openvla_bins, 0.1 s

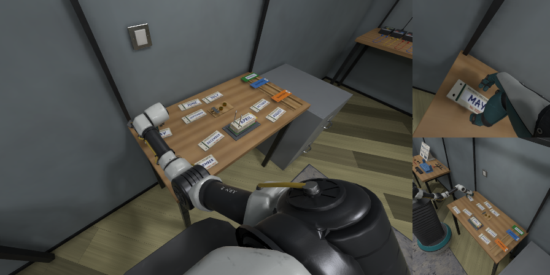R -246 -30 825, -2 64 77, -44 -70 57, 64, tips 15 7 124, 24 86 125, 6 86 126, -10 40 66, -22 39 60. Base. Head -34 49. Camera 661, 2 -64 -77

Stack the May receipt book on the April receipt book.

127 131 133 128 128 128 169 128 128 128 128 128 128 128 128 128 128 128 128 128 128 128 128 128 128 128 128
